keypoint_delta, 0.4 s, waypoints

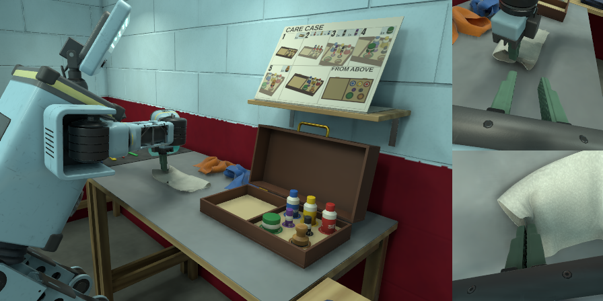R -265 444 1377, 9 99 -10, 66 -14 -74, 2. L -412 362 1439, 76 37 -53, -58 2 -82, 31. Base. Camera 477, 1 25 97, 100 -3 0

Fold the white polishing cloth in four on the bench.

R506472493502500497496501504 L500500500
